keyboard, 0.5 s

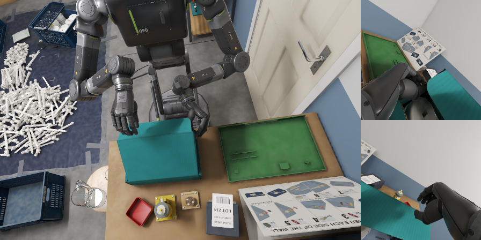R -237 656 281, 8 85 -52, 0 -52 -85, 25, tips 15 27 124, 21 67 126, 4 67 126, -12 67 121, -27 69 109. L -31 774 292, -25 28 -93, -97 0 26, 0, tips 16 -40 123, 21 -52 126, 4 -53 124, -12 -54 120, -28 -50 109. Base. Camera 1776, -10 90 42, 99 11 0

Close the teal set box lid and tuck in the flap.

R> d16 f5 w2 i1 q2 j3
